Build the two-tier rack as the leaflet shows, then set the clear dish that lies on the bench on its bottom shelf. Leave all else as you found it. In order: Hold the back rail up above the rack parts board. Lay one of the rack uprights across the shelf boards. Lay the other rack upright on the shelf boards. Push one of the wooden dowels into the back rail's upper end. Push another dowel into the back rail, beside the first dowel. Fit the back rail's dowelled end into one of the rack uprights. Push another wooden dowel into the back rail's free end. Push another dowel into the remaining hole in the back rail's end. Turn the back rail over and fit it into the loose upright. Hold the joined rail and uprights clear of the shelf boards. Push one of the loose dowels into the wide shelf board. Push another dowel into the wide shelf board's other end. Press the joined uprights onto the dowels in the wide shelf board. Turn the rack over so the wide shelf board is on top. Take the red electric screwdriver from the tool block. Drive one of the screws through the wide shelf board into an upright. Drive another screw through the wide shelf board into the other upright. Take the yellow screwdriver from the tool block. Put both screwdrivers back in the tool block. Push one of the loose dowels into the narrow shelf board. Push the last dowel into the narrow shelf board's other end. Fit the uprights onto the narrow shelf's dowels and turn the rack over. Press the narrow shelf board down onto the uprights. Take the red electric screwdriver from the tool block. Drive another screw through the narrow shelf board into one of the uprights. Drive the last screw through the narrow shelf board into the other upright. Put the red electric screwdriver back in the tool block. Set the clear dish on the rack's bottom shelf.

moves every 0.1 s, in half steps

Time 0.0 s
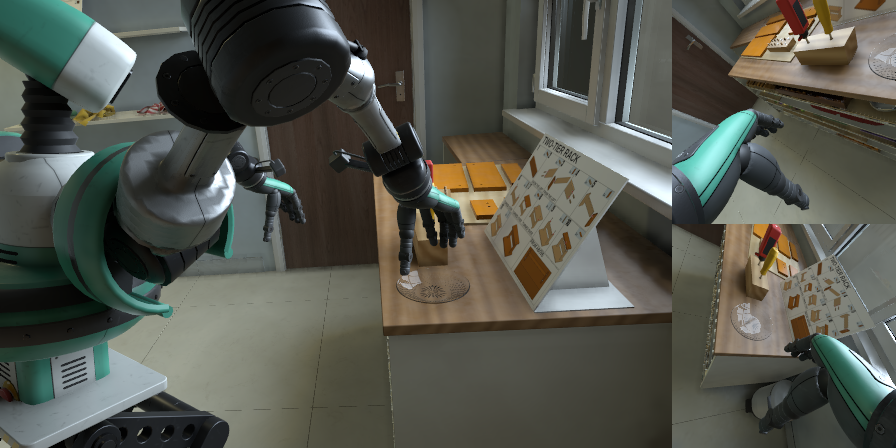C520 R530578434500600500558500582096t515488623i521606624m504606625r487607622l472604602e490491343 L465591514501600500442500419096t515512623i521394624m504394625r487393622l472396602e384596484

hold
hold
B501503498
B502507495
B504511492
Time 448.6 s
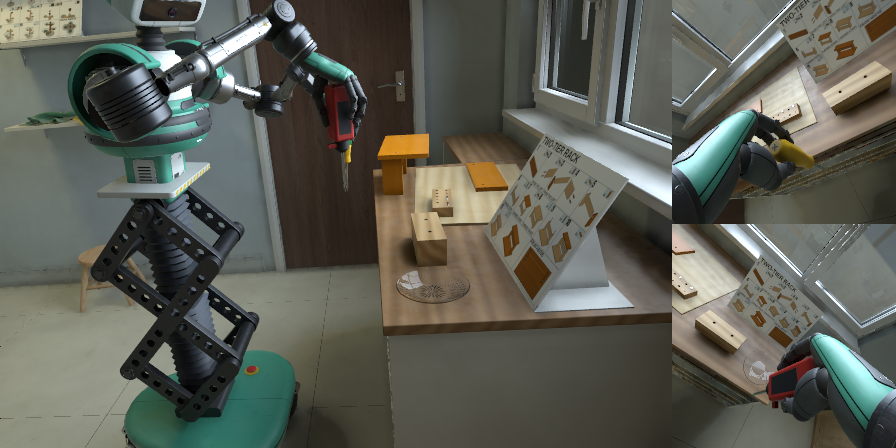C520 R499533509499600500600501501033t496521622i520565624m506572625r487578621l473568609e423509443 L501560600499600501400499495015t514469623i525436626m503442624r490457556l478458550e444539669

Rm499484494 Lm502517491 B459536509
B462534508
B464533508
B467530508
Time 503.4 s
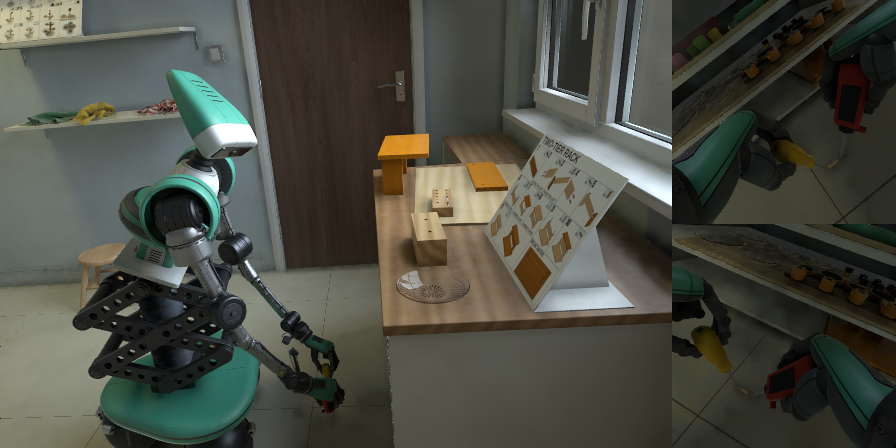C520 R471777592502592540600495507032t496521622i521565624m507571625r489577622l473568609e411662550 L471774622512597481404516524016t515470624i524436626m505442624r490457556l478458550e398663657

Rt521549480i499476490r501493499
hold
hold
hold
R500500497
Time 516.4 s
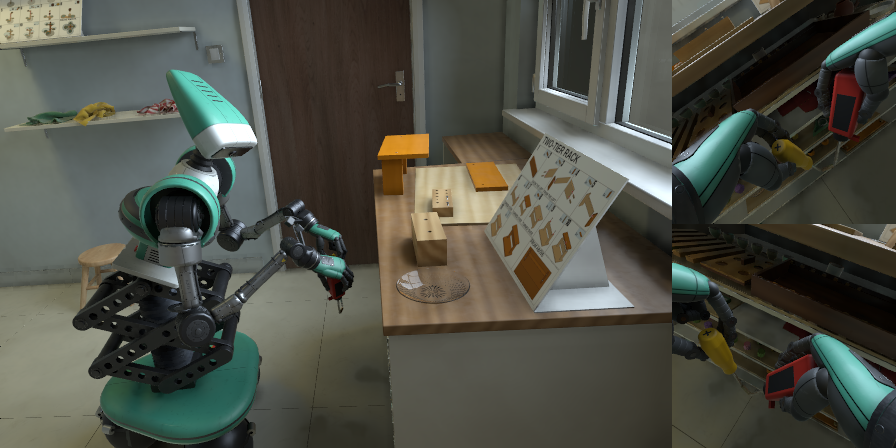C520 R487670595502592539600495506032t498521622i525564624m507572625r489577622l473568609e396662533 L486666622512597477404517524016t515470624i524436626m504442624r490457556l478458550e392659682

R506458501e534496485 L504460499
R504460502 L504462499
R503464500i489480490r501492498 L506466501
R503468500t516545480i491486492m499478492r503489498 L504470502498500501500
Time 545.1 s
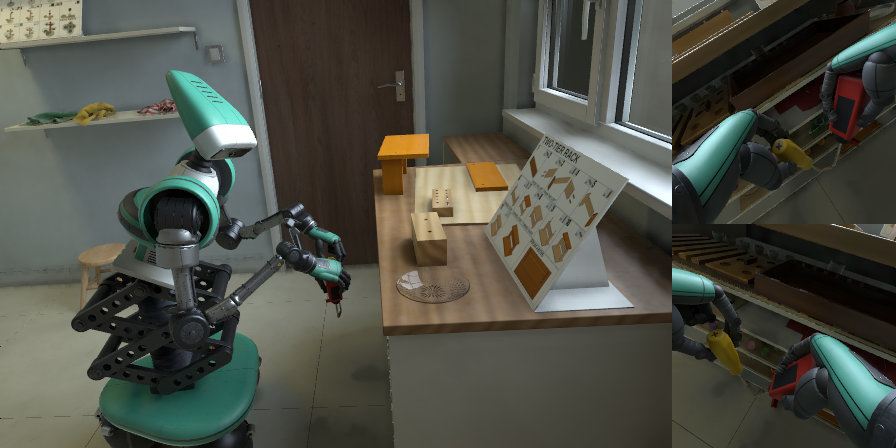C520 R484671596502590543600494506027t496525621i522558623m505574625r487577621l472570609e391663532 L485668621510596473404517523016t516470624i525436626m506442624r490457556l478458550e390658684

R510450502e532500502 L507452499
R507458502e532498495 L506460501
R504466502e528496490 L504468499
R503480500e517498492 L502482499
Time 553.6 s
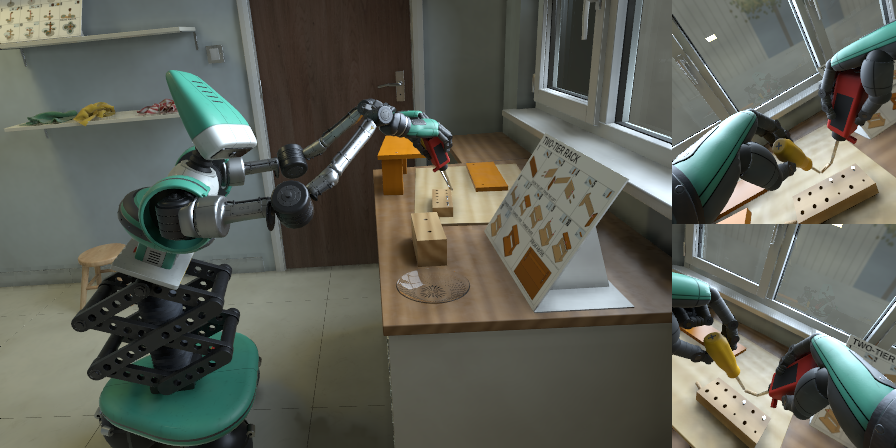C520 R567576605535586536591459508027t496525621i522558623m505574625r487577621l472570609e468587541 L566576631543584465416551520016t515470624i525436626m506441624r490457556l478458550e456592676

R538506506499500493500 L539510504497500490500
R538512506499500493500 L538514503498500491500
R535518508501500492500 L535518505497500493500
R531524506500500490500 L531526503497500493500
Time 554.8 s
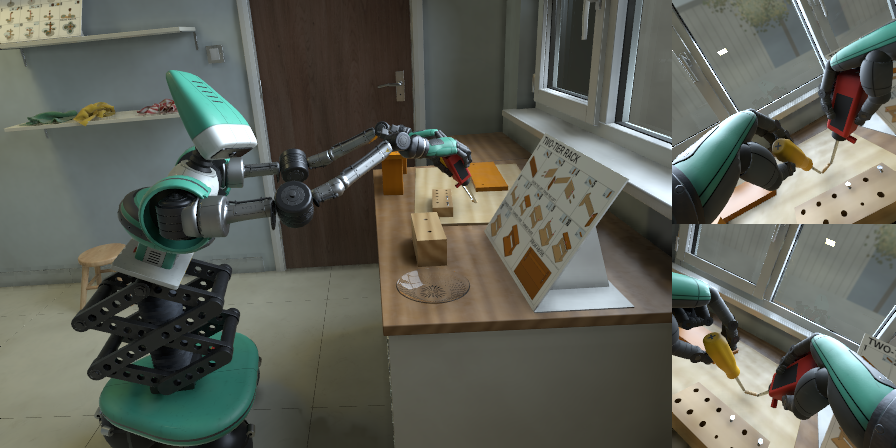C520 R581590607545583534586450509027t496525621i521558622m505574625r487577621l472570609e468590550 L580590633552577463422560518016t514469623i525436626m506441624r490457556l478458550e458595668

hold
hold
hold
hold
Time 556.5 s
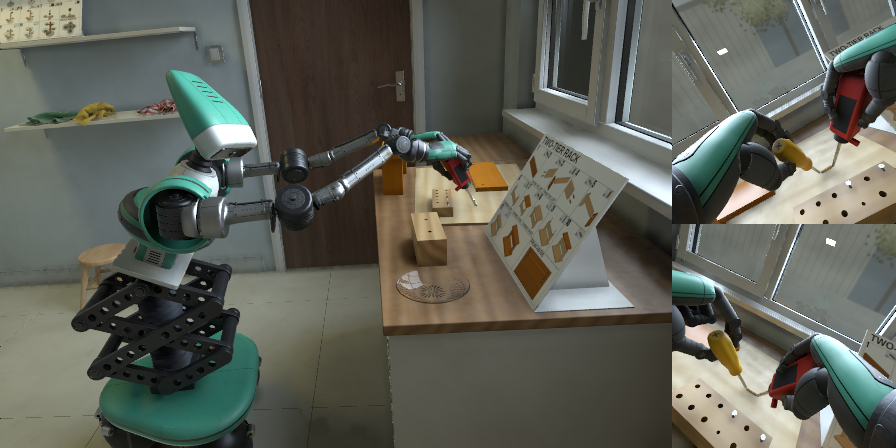C520 R581593607544583534586450509027t496525621i521558622m505574625r487577621l472570609e468592549 L581592633552577463422560518016t515470623i525436626m506441624r490457556l478458550e458594666

Lt509456476
hold
hold
R497498500 L497498500
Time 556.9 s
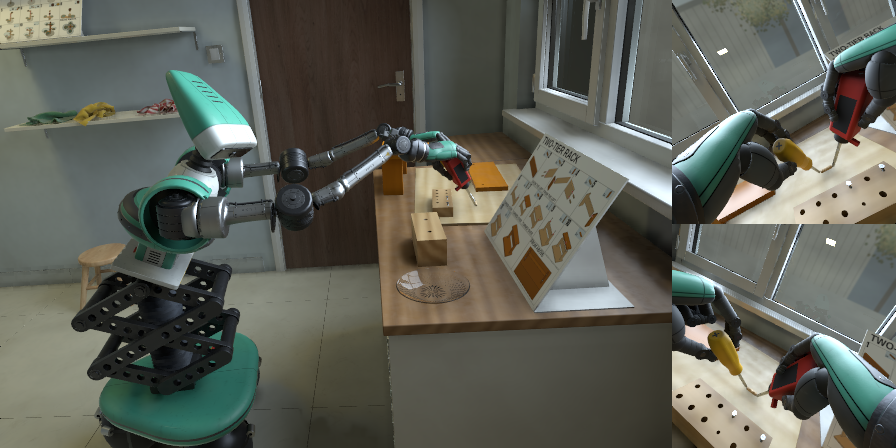C520 R581593607544583534586450509027t496525621i521558622m505574625r487577621l472570609e468592549 L581592633552577463423560518016t516470624i525436626m506441624r490457556l478458550e458594666

L497500500
hold
hold
hold
hold
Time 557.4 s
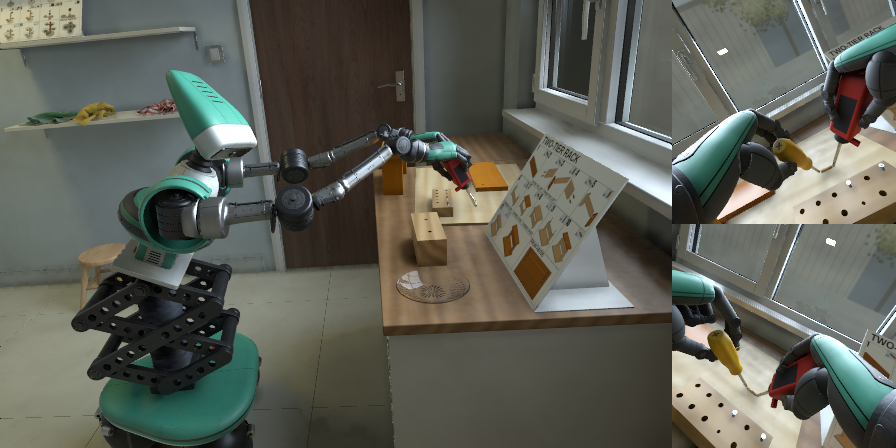C520 R581593607544583534586450509027t496525621i521558622m505574625r487577621l472570609e468592549 L581592633552577463423561518016t516470624i525436626m506441624r490457556l478458550e458594666

R498496501
hold
hold
hold
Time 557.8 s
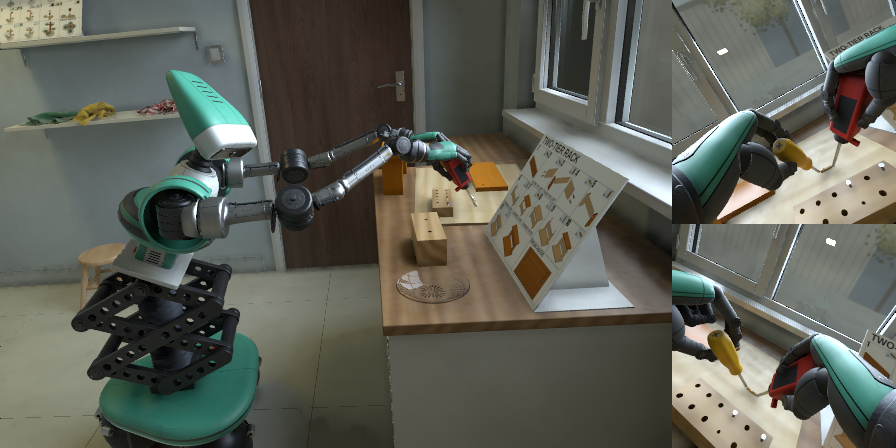C520 R581593607544583534586450509027t496525621i521558622m505574625r487577621l472570609e468592549 L581592633552577463423560518016t516470624i525436626m506441624r490457556l478458550e458594666

R497496500 L497498500
R497498500 L497500500
hold
hold
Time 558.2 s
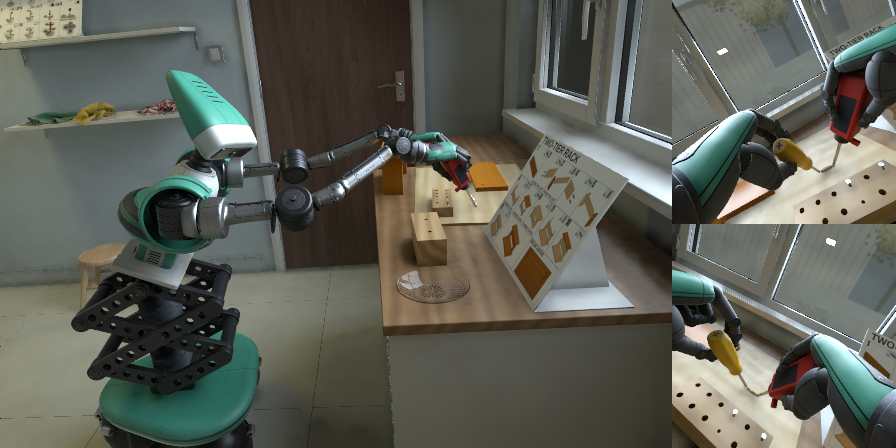C520 R581593607544583534586450509027t496525621i521558622m505574625r487577621l472570609e468593549 L581593633552577463422560518016t516470624i525436626m506441624r490457556l478458550e458594666

hold
hold
hold
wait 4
R496494501 Lt506456476m500513495
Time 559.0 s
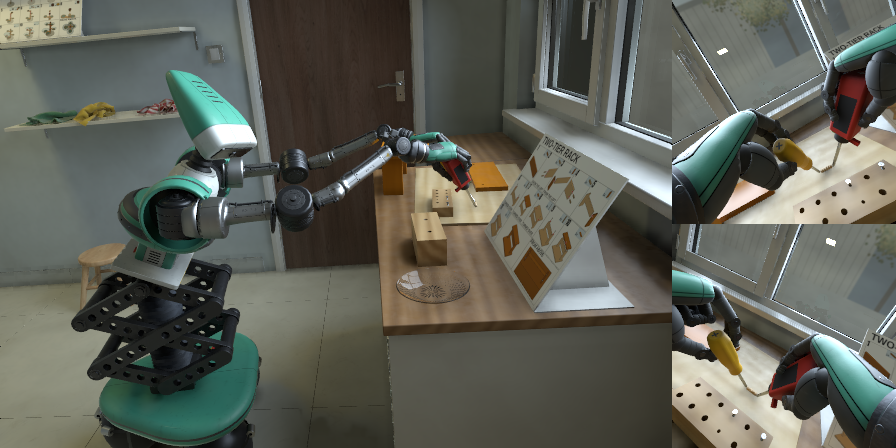C520 R581593607544583534586450509027t496525621i521558622m505574625r487577621l472570609e468593549 L581593633552577463423560518016t516470624i525436626m506441624r490457556l478458550e458594666

hold
hold
R497496500
hold
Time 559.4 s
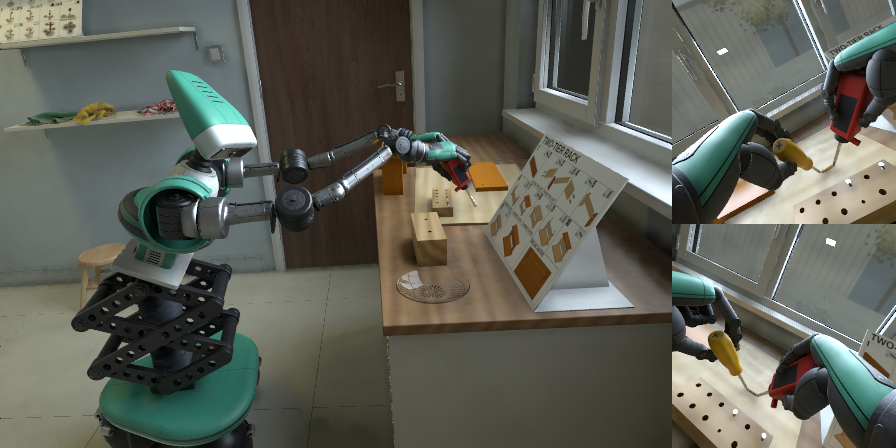C520 R581593607544583534586450509027t496525621i521558622m505574625r487577621l472570609e468593548 L581593633552577463422560518016t516470624i525436626m506441624r490457556l478458550e458594666

hold
L497498497
R497498500
L497500500
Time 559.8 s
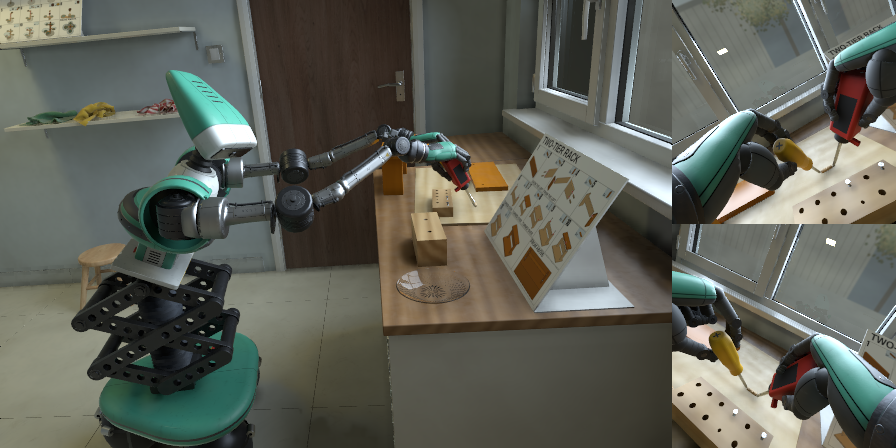C520 R580593607544583534586450509027t496525621i521558622m505574625r487577621l472570609e468593548 L581593633552577464423560518016t516470624i525436626m506441624r490457556l478458550e458594666

hold
L497498500
hold
hold
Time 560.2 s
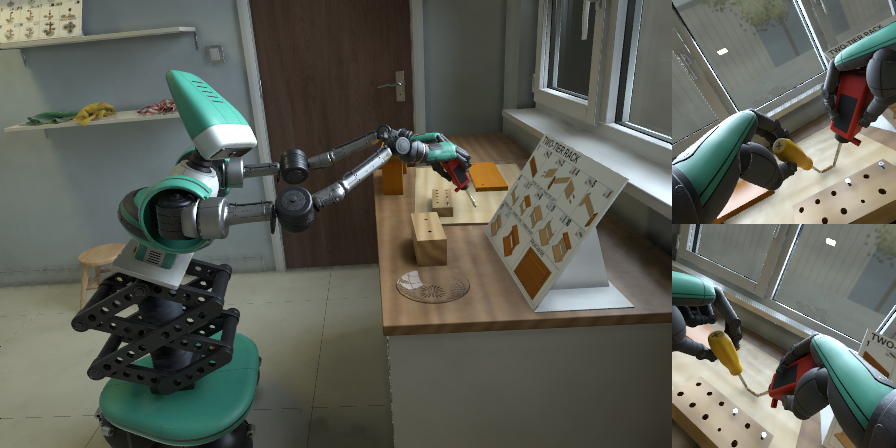C520 R580593607544583534586450509027t496525621i521558622m505574625r487577621l472570609e468593548 L581593633552577463423561518016t516470624i525436626m506441624r490457556l478458550e458595666

Rt514545480i499496499m500477490r499493499l507499500
hold
hold
R498496501
R498498501 L497498500
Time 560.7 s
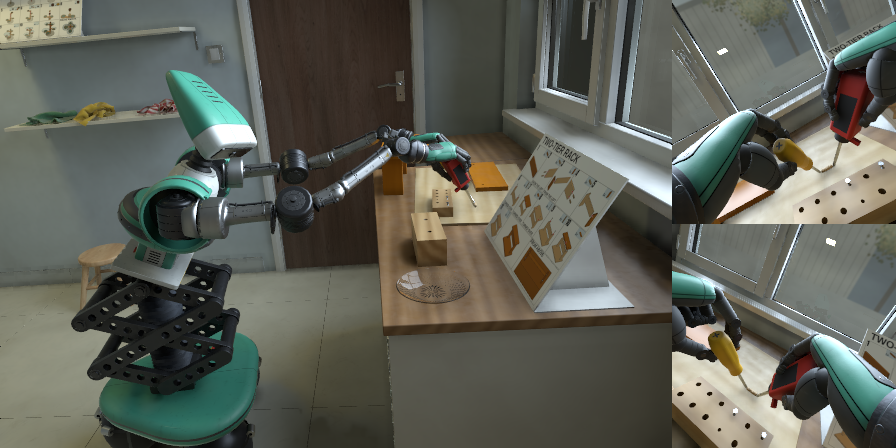C520 R581593607544583534586450509027t496525621i521558623m505574625r487577621l472570610e468593548 L581593633552577464422560518016t516470624i525436626m506441624r490457556l478458550e458595666

hold
hold
hold
hold
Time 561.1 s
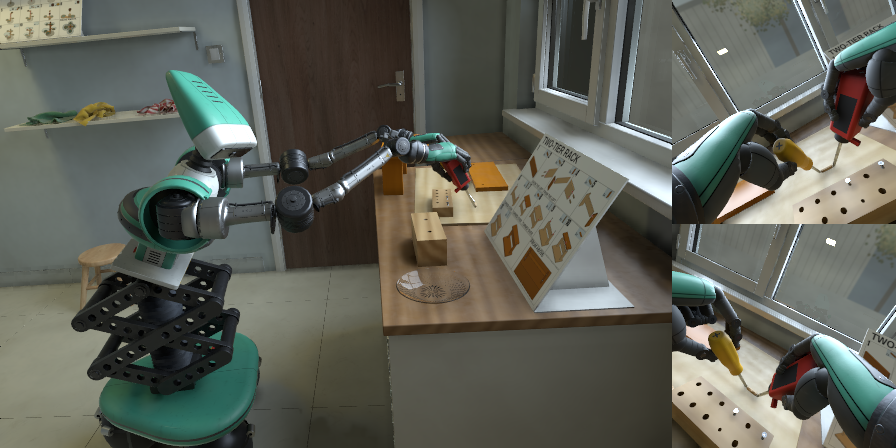C520 R581594607544583534586450509027t496525621i521558623m505574625r487577621l472570610e468593548 L581593633552577464423561518016t516470624i525436626m506441624r490457556l478458550e458595666

hold
hold
hold
R497498500 L497500497
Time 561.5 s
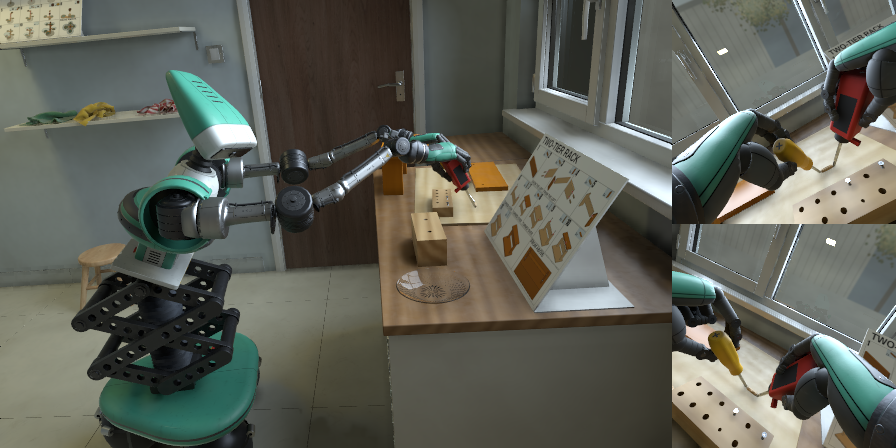C520 R581594607544583534586450509027t496525621i521558623m505574625r487577621l472570610e468593548 L581593633552577464423561518016t516470624i525436626m506441624r490457556l478458550e458595666

hold
hold
R498498501 L497500500
hold
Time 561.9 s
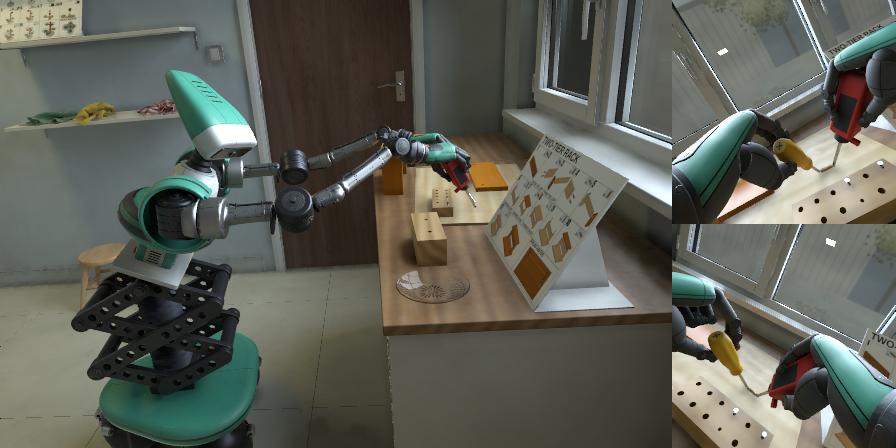C520 R580594607545583534586450509027t496525621i521558623m505574625r487577621l472570610e468593548 L581594633552577463423561518016t516470624i525436626m506441624r490457556l478458550e458595666

hold
hold
hold
hold
L499498498
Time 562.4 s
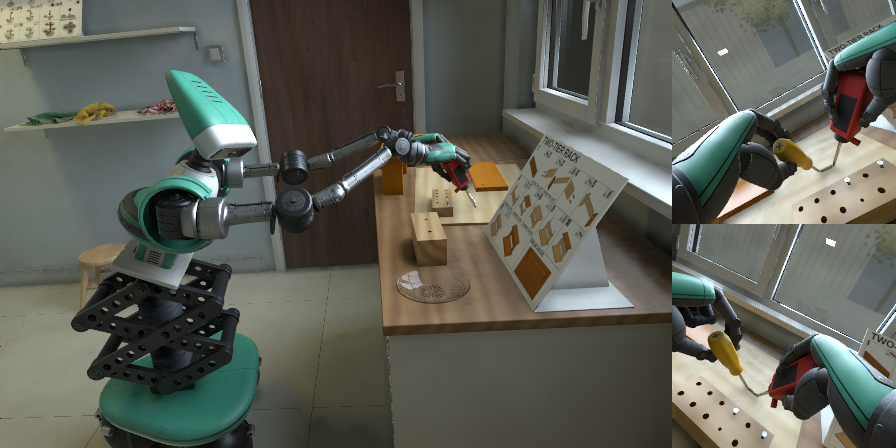C520 R580594607545583534586450509027t496525621i521558623m505574625r487577621l472570610e468593548 L581594633552577463423561518016t516470624i525436626m506441624r490457556l478458550e458595666

hold
R499496498 L499496498
L498498501
R499496498
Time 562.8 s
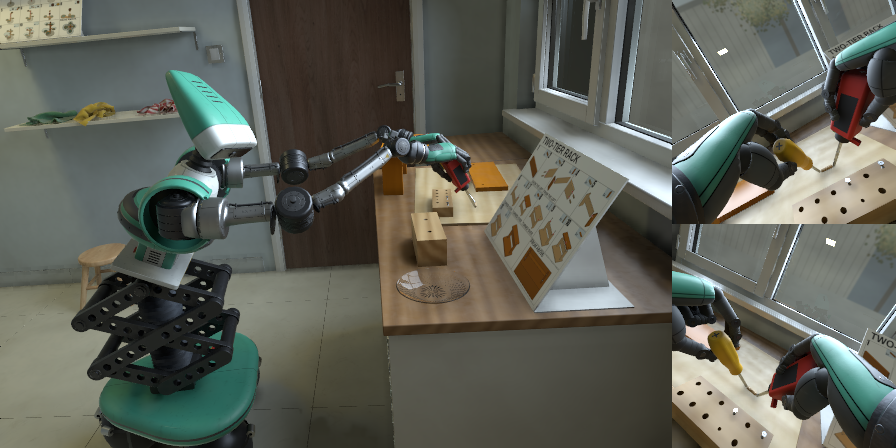C520 R580594607545583534586450509027t496525621i521558623m505574625r487577621l473570610e468593548 L581593633552577463423561518016t516470624i525436626m506441624r490457556l478458550e458595666

R497496497 L497498503
hold
R497496497 L498496501
R497496497 L498496501
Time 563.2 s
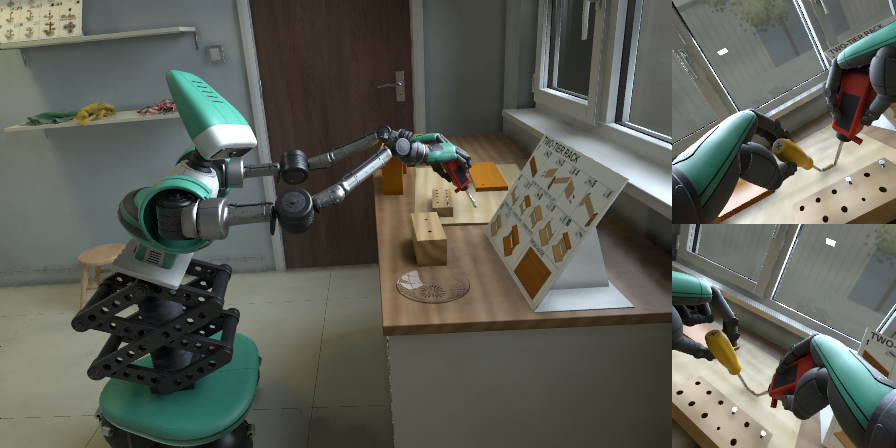C520 R580594607545583534586450509027t496525621i521558623m505574625r487577621l473570610e468594547 L581594634552577463423561518016t516470624i525436626m506441625r490457556l478458550e458595666

L497496503
R497496497 L497498503
R497496497 L498498504
R499496496 L498496504
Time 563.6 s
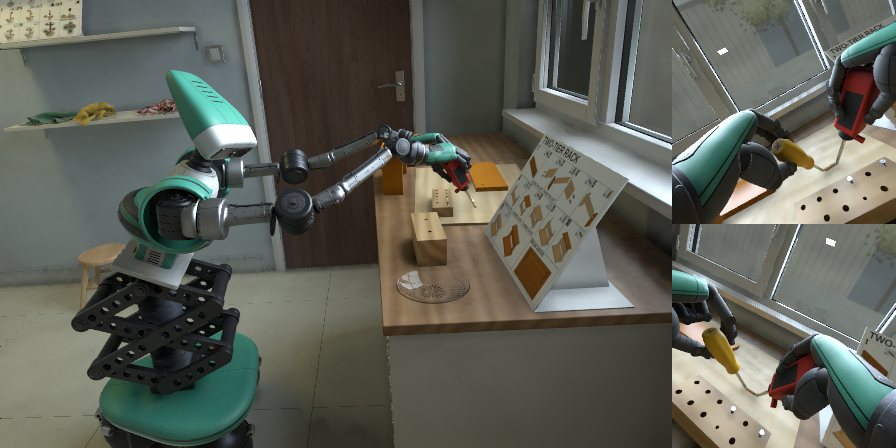C520 R580594606544583535586450509027t496525621i521558623m505574625r487577621l473570610e468594547 L581594634552577463423561518016t516470624i525436626m506441625r490457556l478458550e458595667

R498494494 L498494504
R498490494 L498492504
R497486493e501490492 L497488505
R491480492e502490486 L492482506
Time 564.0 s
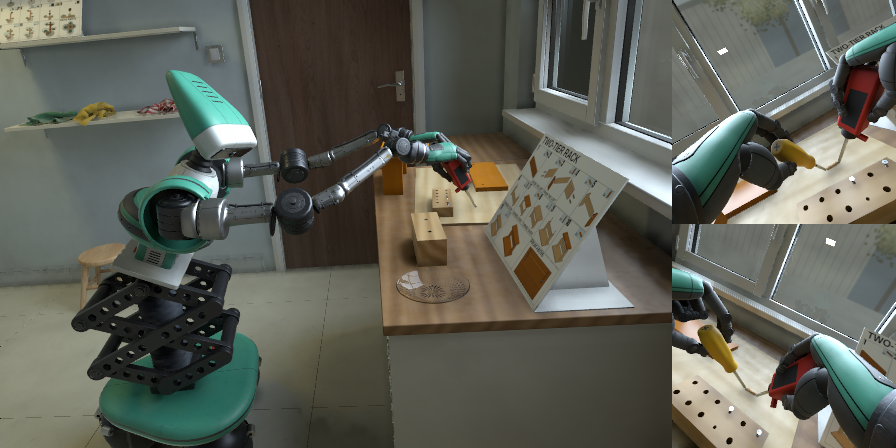C520 R580593605544583535586450509027t496525621i521558623m505574625r487577621l473570610e468593546 L581592635552577463422560518016t516470624i525436626m506441625r490457556l478458550e458594667

R484472490 L486474508
R477464488 L480466511
R475456484 L476458512e492502535
R470450485 L472452510
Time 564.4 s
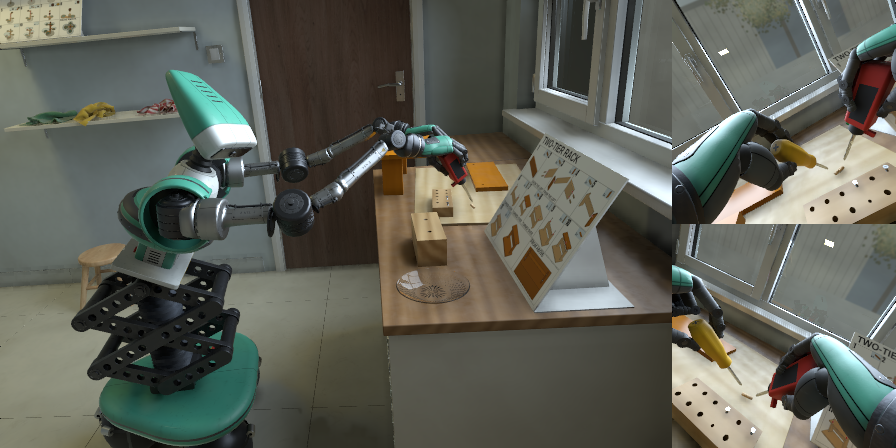C520 R576587602545582535586450509027t496525621i521558623m505574625r487577621l473570610e468593541 L578586637552577463423561518016t516470624i525436626m507441625r490457556l478458550e457594671

R469448487498500501500 L471450508
R470452488 L472452507
R476460489 L477460506
R485476494 L487476503
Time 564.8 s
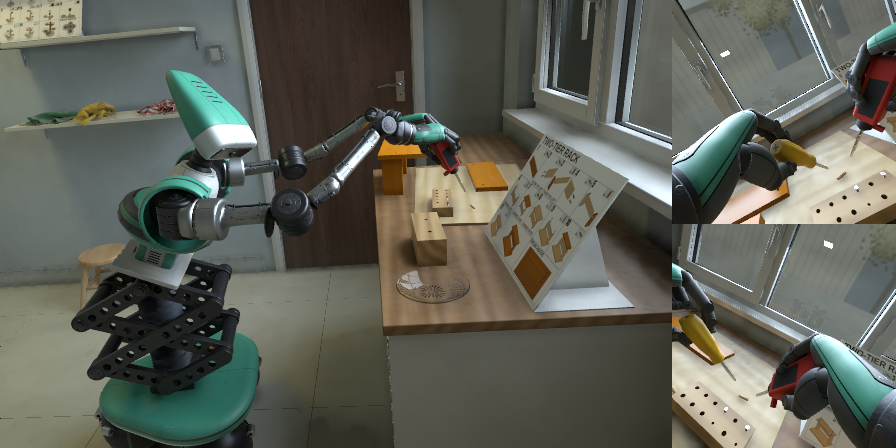C520 R571577600544583534586450509027t496525621i521558623m505574625r487577621l473570610e468591537 L573577639552577463423561518016t516470624i525436626m507441625r490457556l478458550e456593676

hold
hold
hold
R497494500499500498500 L497496500502500499500
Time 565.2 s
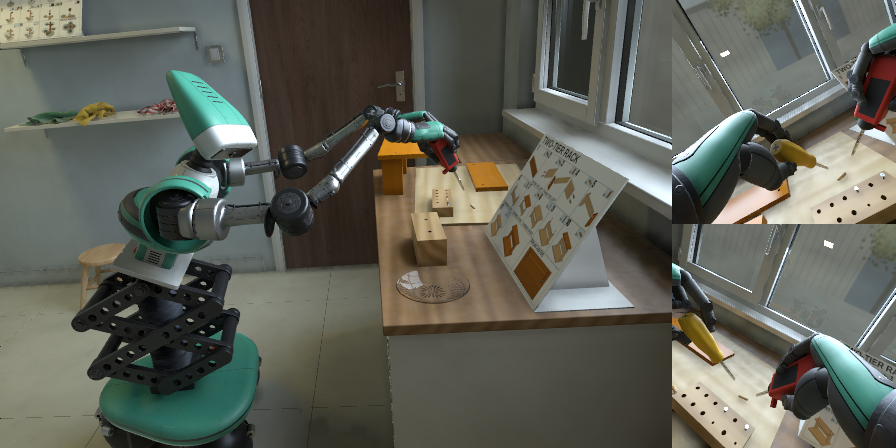C520 R570577600544583534586450509027t496525621i521558623m505574625r487577621l473570610e468591537 L572576639551577463422560518016t516470624i525436626m507441625r490457556l478458550e456593677

hold
R486496488498500501500
R463494470497502505500
R443492451493504511500e489506442 L485496491501498502500
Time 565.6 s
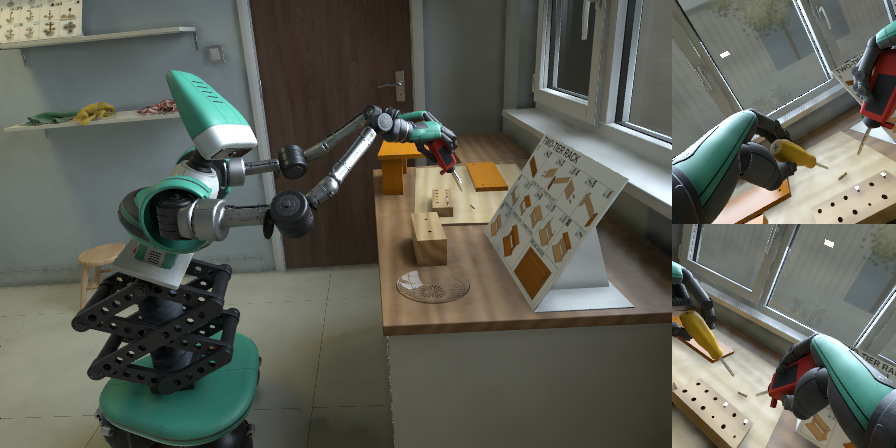C520 R567576597543584533587452509027t496525621i521558623m505574625r487577621l473570610e467592533 L572576639552577463423560519016t516470624i525436626m507441625r490457556l478458550e456593677

R428490440490504513500e485502433 L462492474503492507500
R420490433490504513500 L440490461506484513500
R415490430490504516500 L426490452507480518500
R414492428491504518500 L418492446506480521500
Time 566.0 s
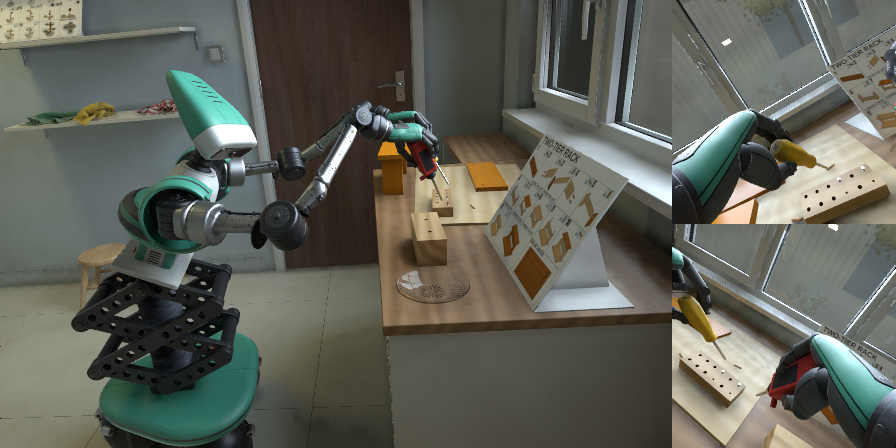C520 R551575583536589526591460509027t496525621i521558623m505574625r487577621l473570610e463593519 L561576632548583471416553513016t516470624i525436626m507441625r490457556l478458550e454596681

R414490428490504516500t513544480i499495498l506499499 L415492442506478521500
R415492427488504517500 L413490439508478522500
R415492427488504517500e469488443 L410490439509478524500
R417502428491504518500e464494442 L411492438509480524500e512466470
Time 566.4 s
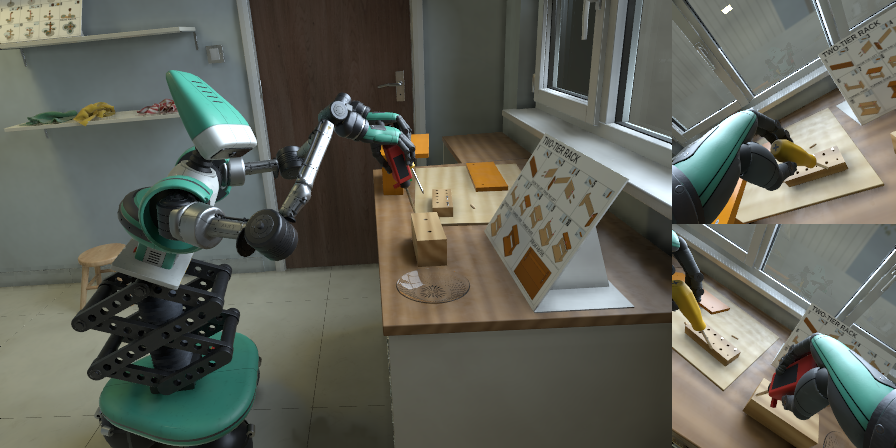C520 R533575568527594519595471508026t496525621i522558622m505574625r487577621l472570609e457593506 L543575621539591483408540501016t516470624i525436626m507441625r490457556l478458550e455594679

R419520431490504516500e458504441 L415494435506480523500e513464462
R426542436490504516500 L421498430503486523500e512466454
R432564441491504515500 L429508424499494524500e508462462
R439574446493504513500 L438516416496500524500e503452475
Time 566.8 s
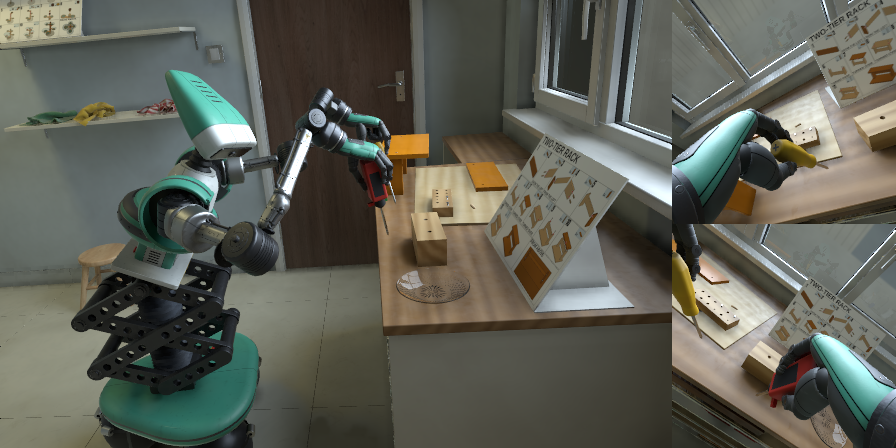C520 R517583554518598512598481506026t496525621i522558622m505574625r487577621l472570609e446596493 L525576607525596488403525492016t516470624i525436626m507441625r490457556l478458550e457587672

R441578450492504512500 L444520414492504522500e501450479
R441576450492502512500 L447522415491506520500e500454474
R443574451493502513500 L449524415489506522500e499458470
R447568453493504511500 L449524415489506522500e501474463
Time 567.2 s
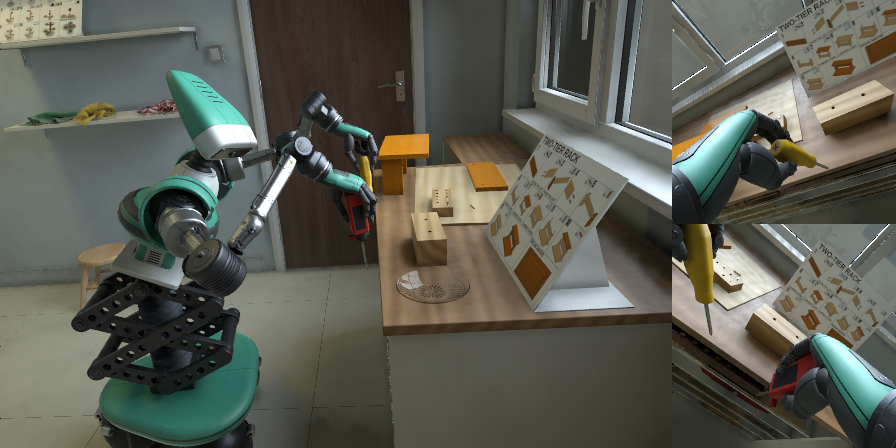C520 R504600544510599507599490505026t496525621i522558622m506575625r487577621l472570609e429598481 L514581588510598482401509494016t516470624i525436626m507441625r490457556l478458550e457577666

R451564458493504511500 L449526418489506522500e505496455
R456558461495502509500i499498500r501492499l507502499 L451536429494502518500e502500465
R460550466495502507500 L455556454500496513500e501500482
R470534475497502505500 L464574490508488507500e503512500
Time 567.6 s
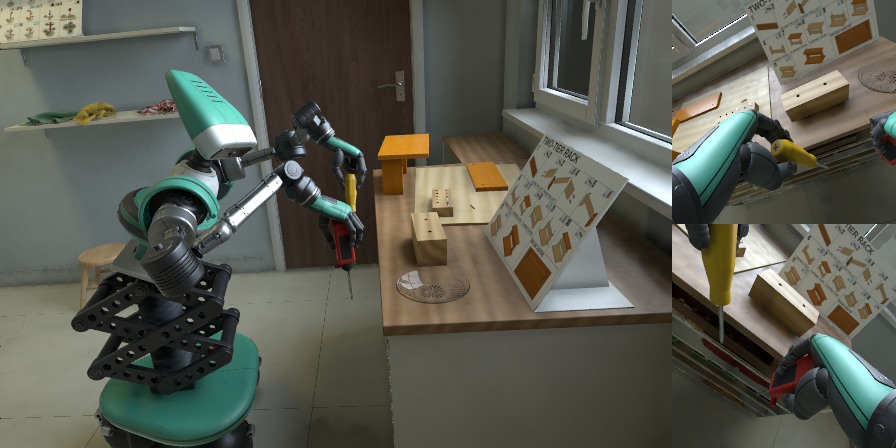C520 R494614535504600503600496503024t496527621i521556622m507577625r486580622l472571609e411590473 L503590574497598479400496494016t516470624i525436626m507441625r490457556l478458550e458576659

R486516488t513541482 L477584526514482502500e502518519
L489584547519480498500e498504530
L493580552520480497500e495496529
L490574549520482497500
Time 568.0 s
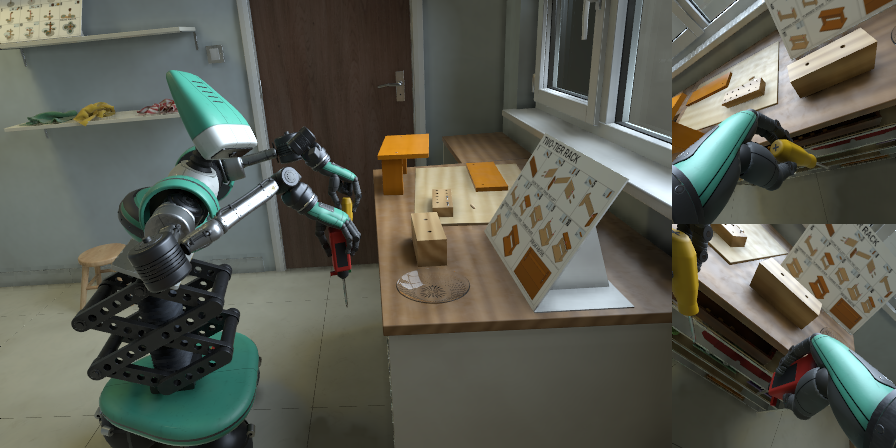C520 R493616534502600503600498502024t496527621i521556622m507577625r486580622l472571609e407588473 L500609582501600490402499480016t516470624i525436626m507441625r490457556l478458550e457578664

R498496501 L492570545519484498500
L494564541517484496500
L493556536516486497500
L494538525512490498500
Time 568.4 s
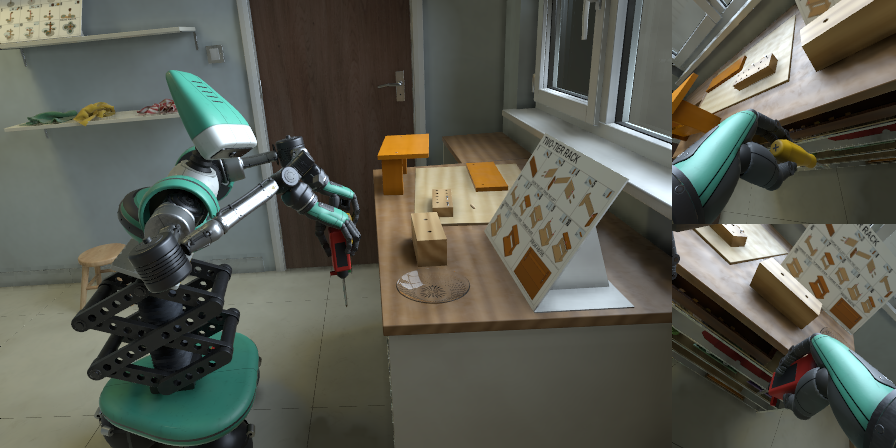C520 R493616534502600503600498502024t496527621i521556622m507577625r486580622l472571609e408588473 L499623592504600503405504469016t516470624i525436626m507441625r490457556l478458550e458582666

L496518511
Lt506457477m499513493
Rl509502499
hold
